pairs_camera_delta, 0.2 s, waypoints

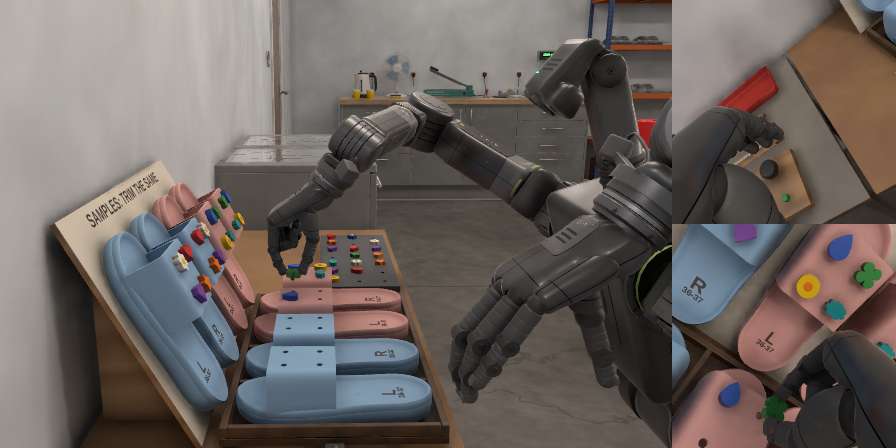R -70 69 1064, 0 97 24, -100 1 -2, 7, tips 15 32 125, 15 63 126, 6 45 64, -10 42 58, -21 41 52. L 162 122 537, 0 97 24, 100 -1 2, 96, tips 15 12 123, 21 -106 124, 4 -106 125, -13 -107 122, -28 -104 102. Base. Camera 432, 0 -97 -24

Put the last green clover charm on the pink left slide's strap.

R: position x=+0 y=+8 z=+2 grip=-7 thumb thumb_x=+0 thumb_y=+8 thumb_z=-2 index index_x=+2 index_y=-8 index_z=-3 middle middle_x=+0 middle_y=+0 middle_z=+0 ring ring_x=+0 ring_y=+0 ring_z=+0 little little_x=+1 little_y=-1 little_z=+1 | L: position x=+0 y=+0 z=+0 rotation rx=-0.2 ry=+0.0 rz=-0.1 | base forward=+0 left=+0 turn_left=+0.0
